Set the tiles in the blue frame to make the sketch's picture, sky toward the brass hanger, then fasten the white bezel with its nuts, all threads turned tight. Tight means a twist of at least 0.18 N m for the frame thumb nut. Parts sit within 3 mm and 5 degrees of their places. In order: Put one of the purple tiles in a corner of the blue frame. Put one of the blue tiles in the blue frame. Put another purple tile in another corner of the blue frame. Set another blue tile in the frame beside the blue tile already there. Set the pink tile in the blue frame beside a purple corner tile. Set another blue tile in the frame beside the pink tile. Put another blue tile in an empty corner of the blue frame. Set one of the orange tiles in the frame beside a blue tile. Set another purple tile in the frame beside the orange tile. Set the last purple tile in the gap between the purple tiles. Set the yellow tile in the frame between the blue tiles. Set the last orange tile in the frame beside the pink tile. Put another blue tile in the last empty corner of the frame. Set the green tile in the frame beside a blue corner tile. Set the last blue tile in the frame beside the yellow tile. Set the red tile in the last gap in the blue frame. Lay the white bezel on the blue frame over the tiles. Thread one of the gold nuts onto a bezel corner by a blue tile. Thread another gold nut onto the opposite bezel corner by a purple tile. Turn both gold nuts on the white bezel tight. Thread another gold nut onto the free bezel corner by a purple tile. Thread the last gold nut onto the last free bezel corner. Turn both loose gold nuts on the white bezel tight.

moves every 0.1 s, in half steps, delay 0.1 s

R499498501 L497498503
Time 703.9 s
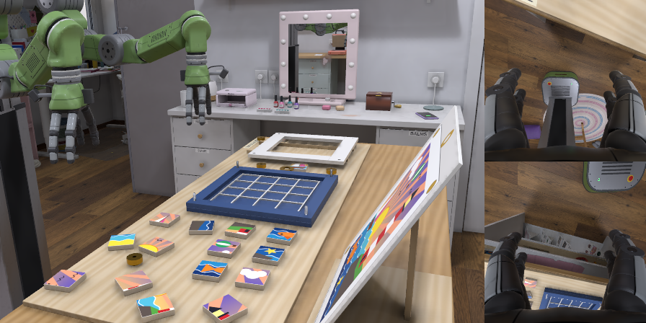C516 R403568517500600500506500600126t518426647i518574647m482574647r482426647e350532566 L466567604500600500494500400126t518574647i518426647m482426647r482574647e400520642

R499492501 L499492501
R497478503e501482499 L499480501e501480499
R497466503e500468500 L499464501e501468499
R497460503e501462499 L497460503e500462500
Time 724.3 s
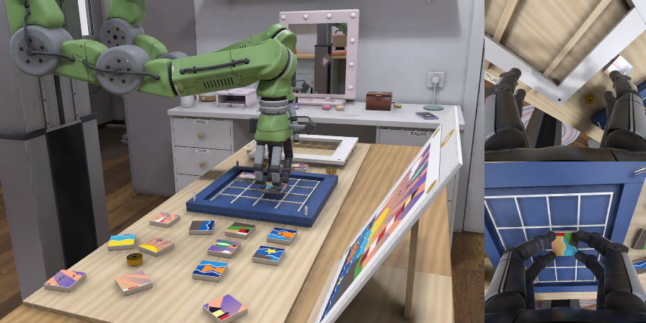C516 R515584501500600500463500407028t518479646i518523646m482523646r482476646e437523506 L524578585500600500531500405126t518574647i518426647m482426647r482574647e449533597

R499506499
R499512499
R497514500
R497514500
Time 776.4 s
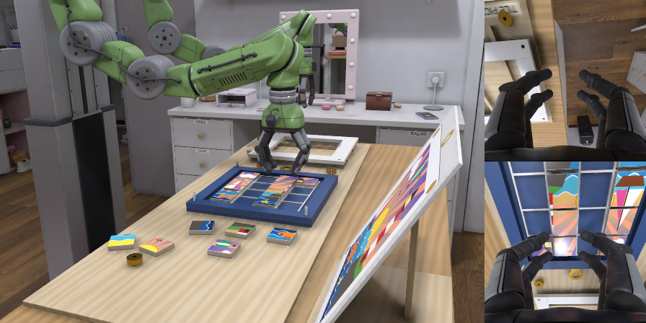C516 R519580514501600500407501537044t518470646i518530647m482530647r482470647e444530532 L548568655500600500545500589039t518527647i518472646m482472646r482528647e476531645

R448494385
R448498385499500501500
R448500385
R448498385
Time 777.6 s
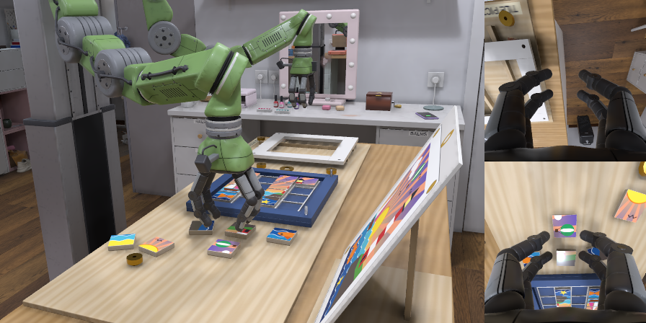C516 R490584446500600501407500537044t518470647i518530647m482530647r482470647e437523502 L548568655500600500545500589039t518527647i518472646m482472646r482528647e476531645

R496500496
hold
hold
R499498501
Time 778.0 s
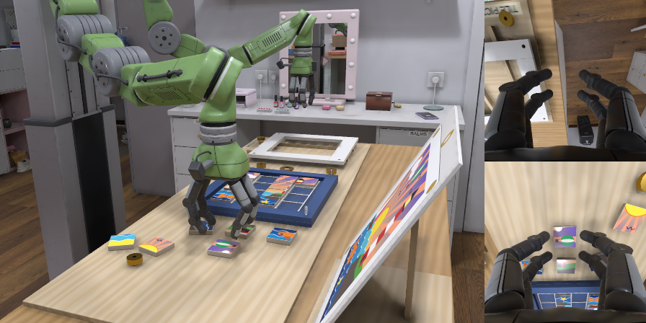C516 R489584444500600500407500537044t518470647i518530647m482530647r482470647e437523502 L548568655500600500545500589039t518527647i518472646m482472646r482528647e476531645

hold
hold
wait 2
R499520501
R499538501
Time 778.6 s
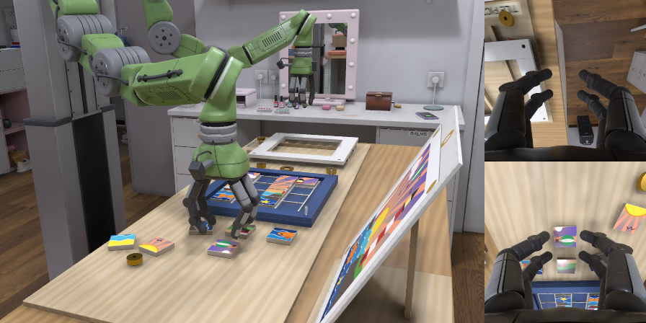C516 R489584444500600500407500537044t518470647i518530647m482530647r482470647e437523502 L548568655500600500545500589039t518527647i518472646m482472646r482528647e476531645

R499538501
R499524501t500503500i500497500m500497500r500503500
R499512501t500505500i500495500m500495500r500505500
R499504501t500505500i500495500m500495500r500505500
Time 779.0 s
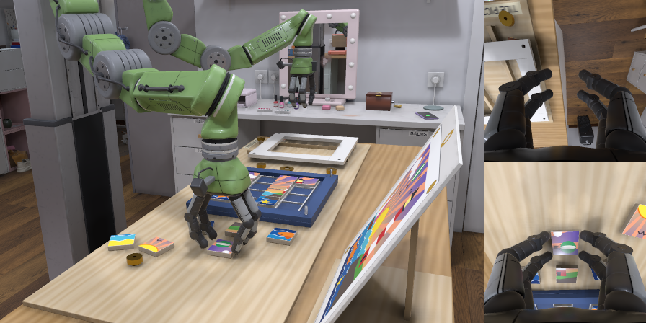C516 R489592444500600500407500537041t518471647i518529647m482529647r482471647e437525502 L548568655500600500545500589039t518527647i518472646m482472646r482528647e476531645

Rt500505500i500499500m500499500r500505500
R497500503500498500500t500506498i500490497m500490497r500509497
hold
Rt500506498i500489497m500490497r500510497
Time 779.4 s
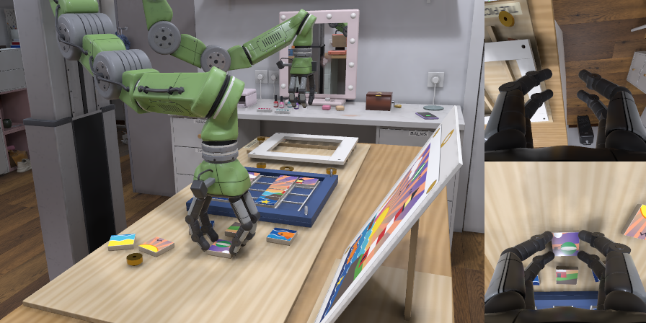C516 R489592444500600500407500536032t518477646i518525646m482525646r482476646e437525502 L548568655500600500545500589039t518527647i518472646m482472646r482528647e476531645

Rt500504499i500491498m500491498r500509498
Rt500504499i500490498m500490498r500511498
R499496501t500505499i500489497m500489497r500512497
R499488501t500506499i500487497m500487497r500514497
R497472500t500507498i500486496m500486496r500515495
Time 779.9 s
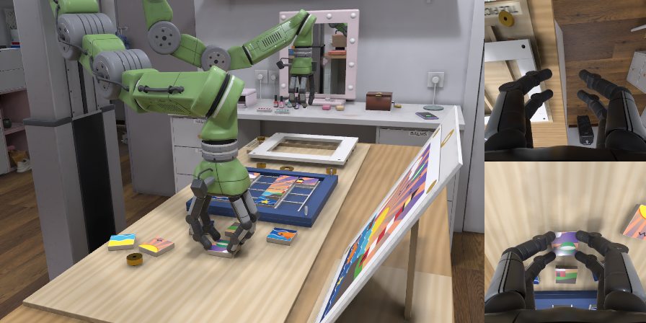C516 R489591445500600500407500536028t518479646i518523646m482523646r482476646e437525502 L548568655500600500545500589039t518527647i518472646m482472646r482528647e476531645

R499458501500504500500t500508497i500485495m500485495r500517494
R502458518500516500500t500510497i500484495m500484495r500518494
R506464540500530500500t500511496i500483494m500483494r500520493
R516466569500544500500i500481493m500482493r500521492
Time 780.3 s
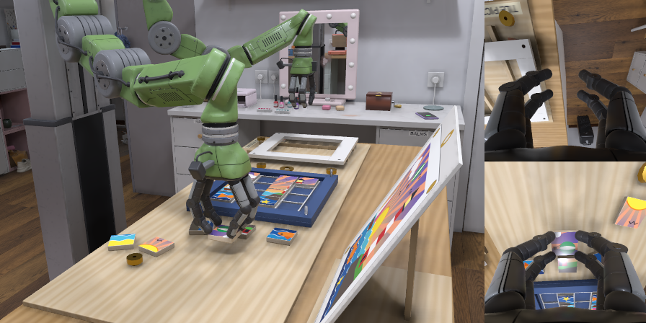C516 R490583448500600500411500546028t518479646i518522646m482522646r482476647e437525504 L548568655500600500545500589039t518527647i518472646m482472646r482528647e476531645

R525468597500554500500t500512496i500480493m500480493r500522492
R530480616501558501500t500513495i500479492m500479492r500524491
R531494623501560501500r500523491
R533500624501560501500i500480493m500480493r500522492
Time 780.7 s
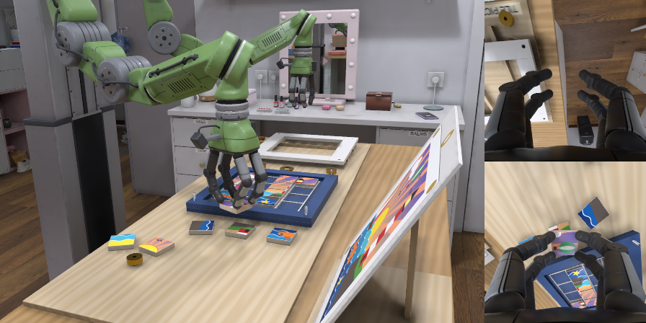C516 R496579470500600499437501578028t518479646i518522646m482522646r482476647e435530517 L548568655500600500545500589039t518527647i518472646m482472646r482528647e476531645

R531500625503560500500t500512496
R531500625503560500500m500481493
R533500624503560500500i500481493
R533502624503560500500r500521492
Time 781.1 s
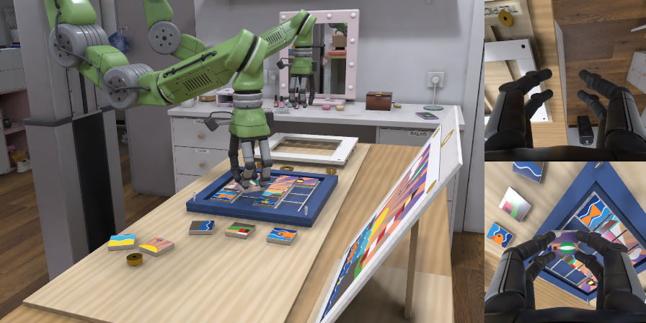C516 R503579496500600499476501597028t518479646i518522646m482522646r482476647e435535529 L548568655500600500545500589039t518527647i518472646m482472646r482528647e476531645

R531504623501558499500
R530514618500558500500
R525524609503558500500
R521522582503550500500
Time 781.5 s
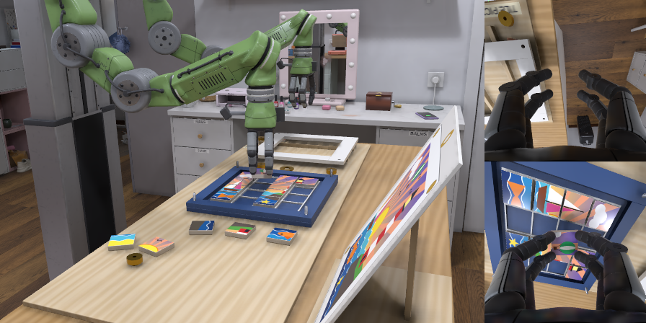C516 R510582521500600499519501598028t518479646i518522646m482522646r482476647e437539538 L548568655500600500545500589039t518527647i518472646m482472646r482528647e476531645

R513514552501538499500t500511496i500482493m500482493r500520493
R505506524501522499500
hold
hold
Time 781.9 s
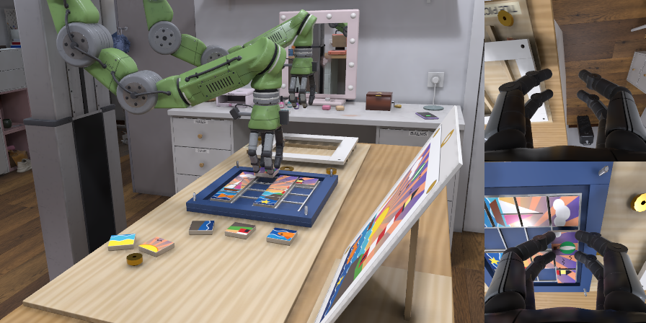C516 R512584529500600499537501593028t518479646i518522646m482522646r482476647e438540540 L548568655500600500545500589039t518527647i518472646m482472646r482528647e476531645

hold
hold
hold
R499502501
R500506503
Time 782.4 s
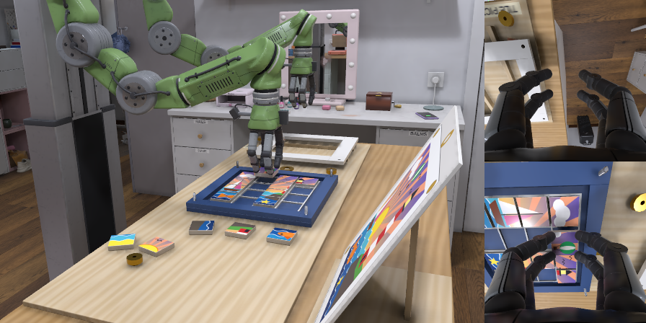C516 R512584528500600500536500593028t518479646i518522646m482522646r482476647e437540540 L548568655500600500545500589039t518527647i518472646m482472646r482528647e476531645

R499510501
R497514500
R497514500
R496512499
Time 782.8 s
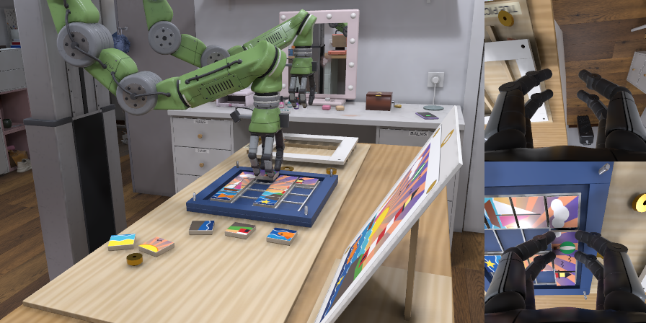C516 R512587529500600500536500593028t518479646i518522646m482522646r482476647e437541540 L548568655500600500545500589039t518527647i518472646m482472646r482528647e476531645

R496508499t500507498i500487496m500487496r500515495
Rt500500499i500497499m500497499r500505499
R499500499t500495501i500504500m500504500r500498500
R499496499t500494501i500505501m500505501r500497500
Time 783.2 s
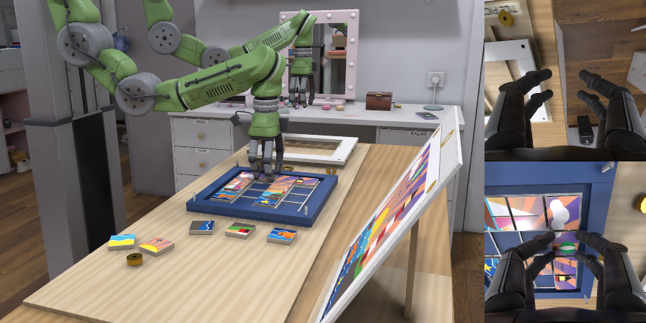C516 R512588529500600500536500593028t518478646i518522646m482522646r482476647e437541540 L548568655500600500545500589039t518527647i518472646m482472646r482528647e476531645

R497486500t500494501i500506501m500506501r500496500
R494474497m500504500
R486470486500508500500t500497500i500504500m500504500r500496500
R471470469500518500500
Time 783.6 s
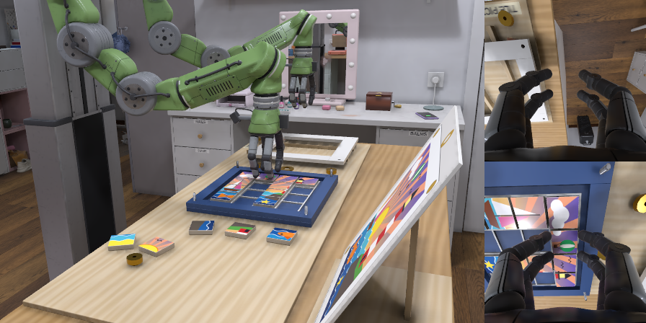C516 R511585528500600500537500593040t518472647i518528647m482528647r482472647e437540540 L548568655500600500545500589039t518527647i518472646m482472646r482528647e476531645

R448470447500526500500r500498500
R428472425500532500500
R415484409500536500500
R410494404501536501500
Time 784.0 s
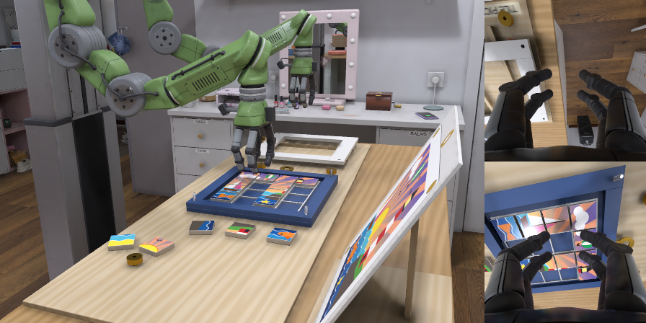C516 R500579516501600500555500584044t518470647i518530647m482530647r482470647e428541536 L548568655500600500545500589039t518527647i518472646m482472646r482528647e476531645

R410500404500536503500
R410500404500536503500
R408500402499536501500
R408500402499536501500
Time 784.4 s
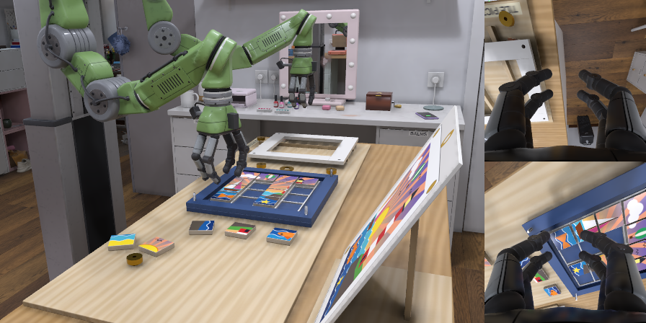C516 R482579496501600501575499567044t518470647i518530647m482530647r482470647e418543533 L548568655500600500545500589039t518527647i518472646m482472646r482528647e476531645

R408500402499536501500
R408500402499534501500
R408500402499534501500
R410504404499536501500
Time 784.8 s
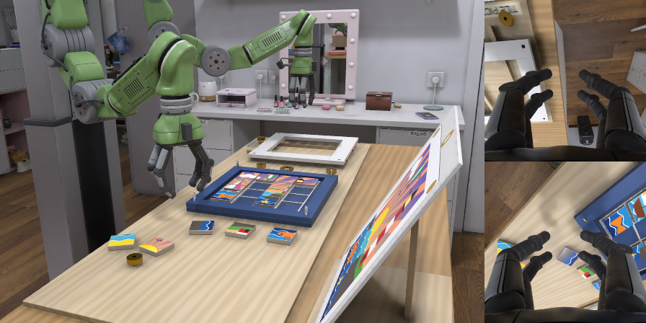C516 R463579476501600501589499546044t518470647i518530647m482530647r482470647e413543528 L548568655500600500545500589039t518527647i518472646m482472646r482528647e476531645

R414514408499536501500
R418524415499534501500
R438524434499530501500
R458516457499524501500
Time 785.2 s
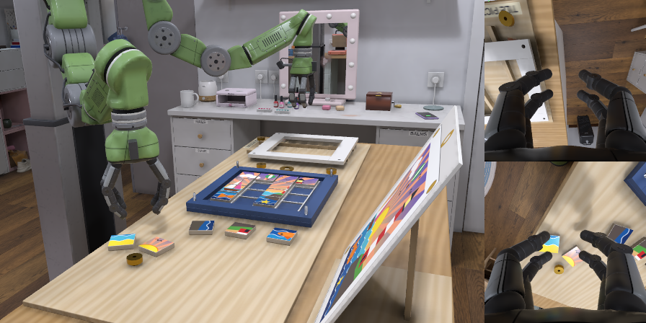C516 R446582457501600501598499522044t518470647i518530647m482530647r482470647e410544521 L548568655500600500545500589039t518527647i518472646m482472646r482528647e476531645

R479506479497514503500
hold
R499498501
hold
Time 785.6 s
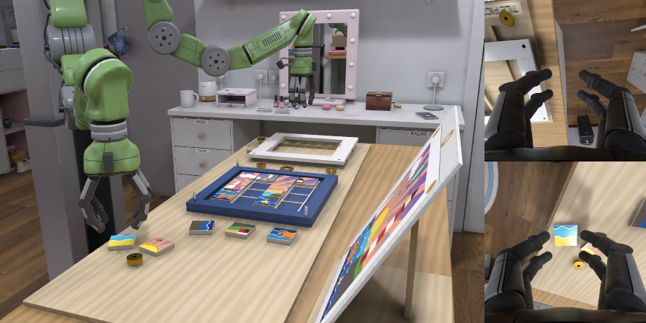C516 R442584453500600500599500513044t518470647i518530647m482530647r482470647e410544519 L548568655500600500545500589039t518527647i518472646m482472646r482528647e476531645

hold
hold
R499520501
R500540503
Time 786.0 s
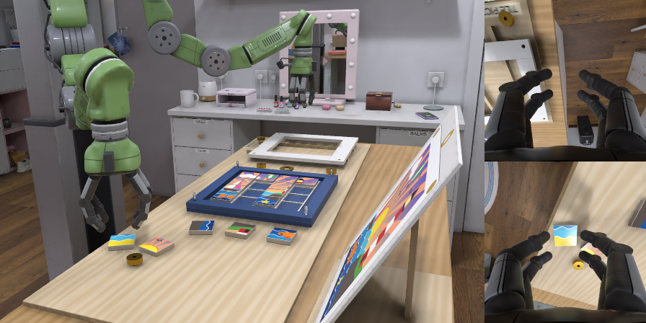C516 R442584453500600500599500514044t518470647i518530647m482530647r482470647e410545520 L548568655500600500545500589039t518527647i518472646m482472646r482528647e476531645

R499540501
R499526501t500503500i500497500m500497500r500503500
R499512501t500505500i500494500m500495500r500505500
Rt500505500m500495500r500505500
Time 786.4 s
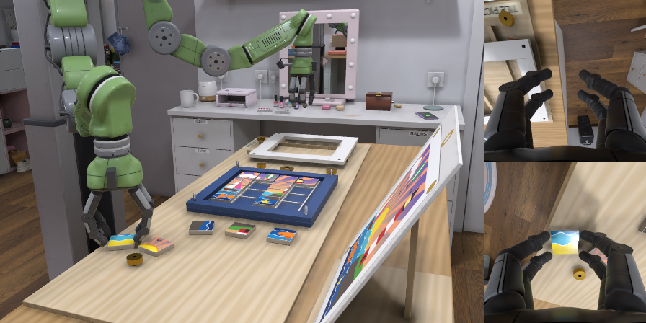C516 R442592453500600500599500513041t518472647i518529647m482529647r482471647e410546521 L548568655500600500545500589039t518527647i518472646m482472646r482528647e476531645

R499500501t500500499i500498500m500495500r500505500
Rt500506498i500492498m500492498r500508498
Rt500507498i500490497m500492497r500509497
hold
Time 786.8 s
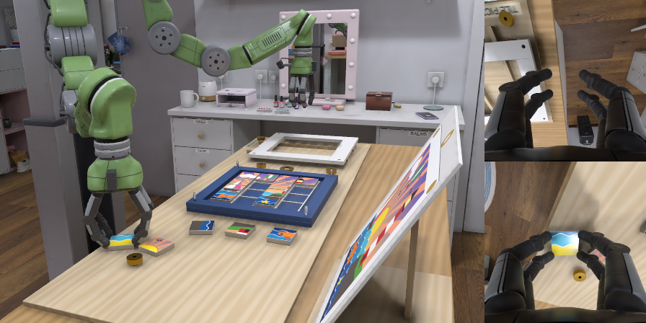C516 R443592453500600499599500514032t518476645i518524646m482524646r482476646e410546521 L548568655500600500545500589039t518527647i518472646m482472646r482528647e476531645

Rt500505499i500492498m500493498r500508498
R496502501i500492498m500492498r500509498
R496496501t500505499i500491498m500491498r500511498
R496488501t500506499i500489497m500490497r500512497
R499472501t500507498i500488497m500488497r500513496
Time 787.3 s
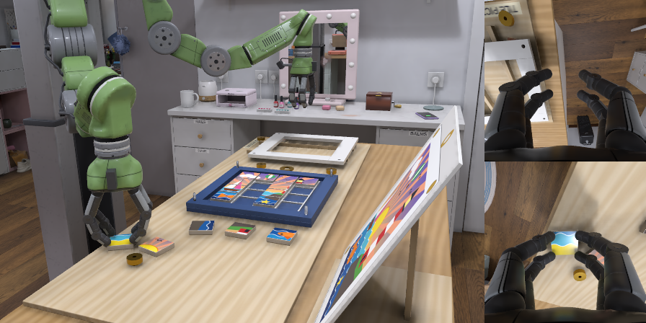C516 R442591453500600500599500514028t518478646i518522646m482523646r482476646e410546521 L548568655500600500545500589039t518527647i518472646m482472646r482528647e476531645

R501460501500496500500t500508497i500487496m500487496r500515495
R513458513500472500500t500509497i500486495m500486495r500516495
R529464528500444500500i500484495m500484495r500517494
R556468552500414500500t500510496i500483494m500483494r500519493
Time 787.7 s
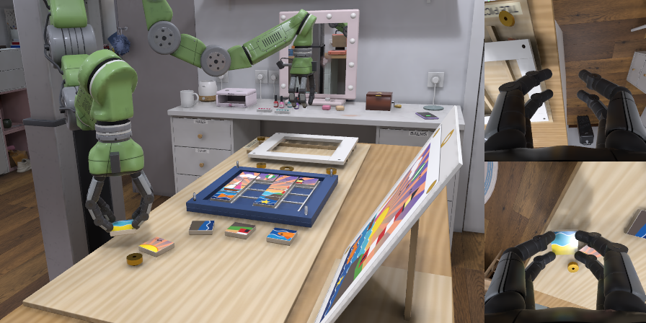C516 R445583456500600499594500533028t518478646i518522646m482522646r482476646e411544521 L548568655500600500545500589039t518527647i518472646m482472646r482528647e476531645

R582470571501394501500t500511496i500482493m500482493r500520493
R596480585501386501500t500512496i500480493m500481493r500522493
R602492591501384499500t500513495i500479492m500479492r500523491
R603500592501384499500t500514495i500478492m500478492r500524491e527480524 Le503502500
